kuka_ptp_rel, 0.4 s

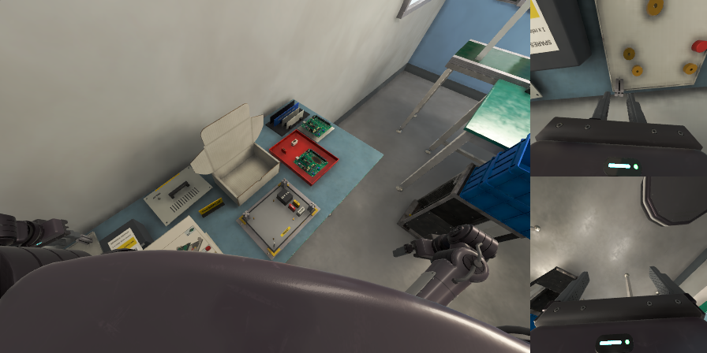R joints -3 -5 48 102 -12 -96 -36, 317 -467 49, 0 0 -100, 0 100 0, 110. L joints 99 124 -124 87 -51 -5 95, 166 676 98, 15 13 -98, -66 75 0, 30. Torso joints 843. Base. Head 10 58. Camera 119 15 740, 52 9 -85, 17 -99 0

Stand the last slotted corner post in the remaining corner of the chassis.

R: PTP_REL {A1 -0.02, A2 -0.06, A3 0.07, A4 0.08, A5 -0.02, A6 0.01, A7 -0.05}
L: PTP_REL {A1 1.51, A2 -1.94, A3 -3.39, A4 -2.61, A5 2.08, A6 0.60, A7 0.55}
